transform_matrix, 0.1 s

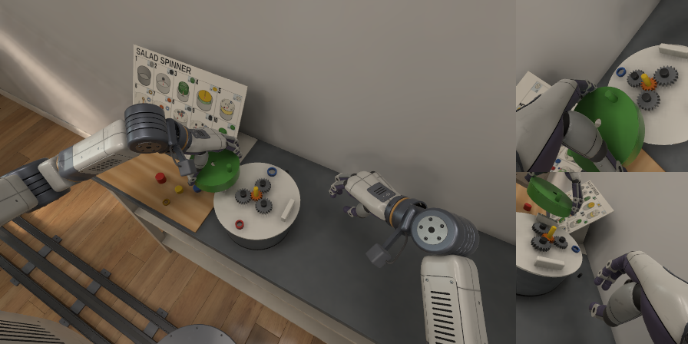R 580 -207 198, 17 30 -94, 47 81 34, 27, tips 15 26 124, 24 68 126, 6 68 125, -9 40 66, -21 39 60. L 523 97 194, -1 0 -100, -92 39 1, 96, tips 16 24 117, 22 -112 120, 4 -112 122, -13 -108 121, -28 -106 101. Base. Camera 241 -194 753, 47 29 -83, 49 -87 -2
right matrix: -0.864 0.472 0.172 0.580 0.503 0.812 0.298 -0.207 0.001 0.344 -0.939 0.198; gripper: 0.027; thumb: 0.015 0.026 0.124; index: 0.024 0.068 0.126; middle: 0.006 0.068 0.125; ring: -0.009 0.040 0.066; little: -0.021 0.039 0.060
left matrix: -0.387 -0.922 -0.007 0.523 -0.922 0.387 -0.004 0.097 0.006 0.005 -1.000 0.194; gripper: 0.096; thumb: 0.016 0.024 0.117; index: 0.022 -0.112 0.120; middle: 0.004 -0.112 0.122; ring: -0.013 -0.108 0.121; little: -0.028 -0.106 0.101
base: 0.000 0.000 0.000

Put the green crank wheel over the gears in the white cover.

right matrix: -0.864 0.472 0.173 0.580 0.503 0.811 0.299 -0.207 0.001 0.345 -0.938 0.198; gripper: 0.026; thumb: 0.015 0.025 0.124; middle: 0.006 0.068 0.126
left matrix: -0.383 -0.924 -0.006 0.527 -0.924 0.383 -0.004 0.046 0.006 0.004 -1.000 0.214; thumb: 0.012 0.020 0.118; index: 0.020 -0.100 0.124; middle: 0.005 -0.101 0.124; ring: -0.011 -0.100 0.123; little: -0.028 -0.106 0.102
